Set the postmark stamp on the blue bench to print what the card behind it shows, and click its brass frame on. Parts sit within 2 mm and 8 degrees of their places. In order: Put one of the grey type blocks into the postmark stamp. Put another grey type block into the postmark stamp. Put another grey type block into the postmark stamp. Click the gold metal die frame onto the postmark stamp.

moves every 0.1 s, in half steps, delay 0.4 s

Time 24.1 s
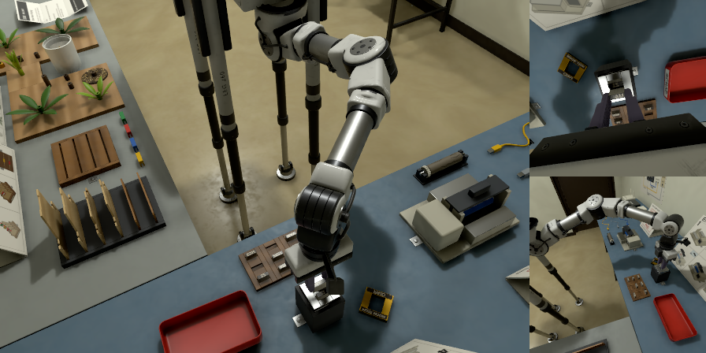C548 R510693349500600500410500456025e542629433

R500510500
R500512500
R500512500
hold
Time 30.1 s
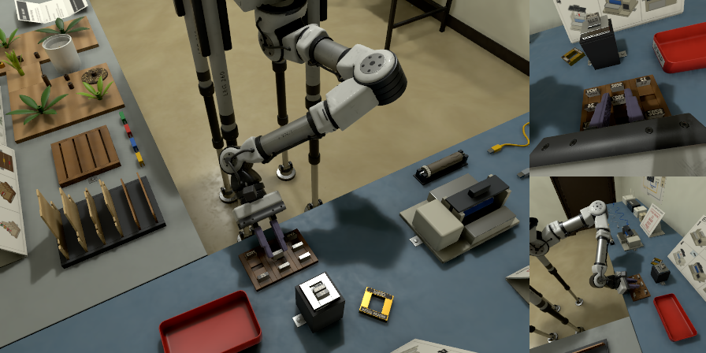C548 R490711378536555425410499456025e549637435

R549452428e529508521
R555476421
R555488421
R549502431499502499500
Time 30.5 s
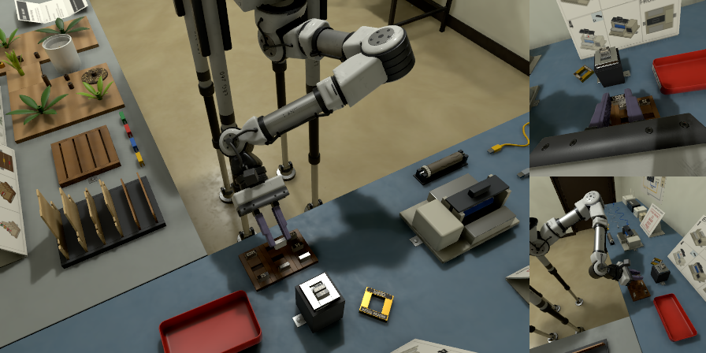C548 R494693374536555425410499456025e553627441

R538514446
R522522469
R508522488
R500516497
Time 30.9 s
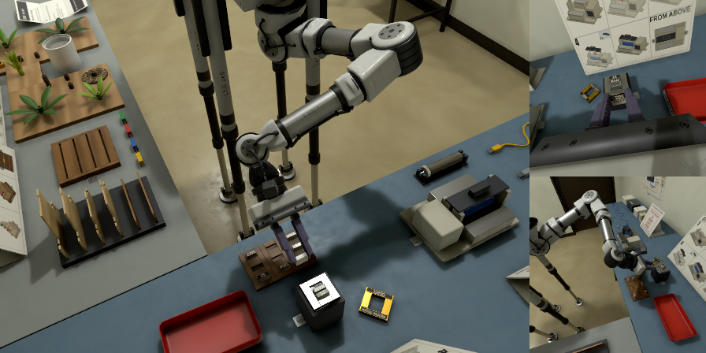C548 R504686358537556425410500456025e558628445

hold
hold
hold
R500502500
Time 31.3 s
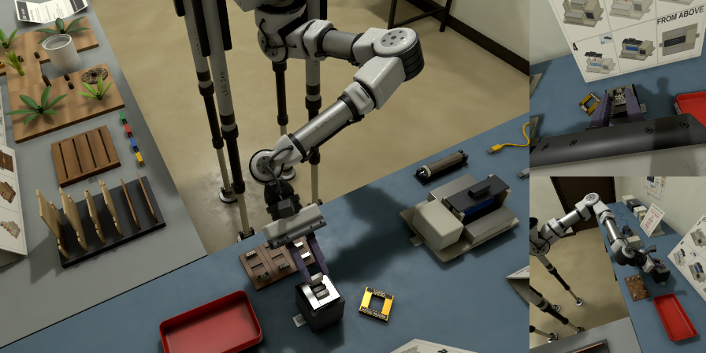C548 R510690350537555425410500456025e559632444

R500506500499500501500
R500510497
R501510499
R500510500e497498497
R500508500
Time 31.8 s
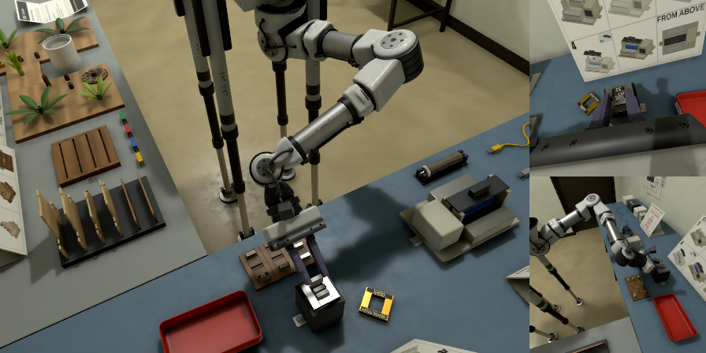C548 R510691350536555425410500456025e559633444

R499508499
R500510500
R500508500
hold
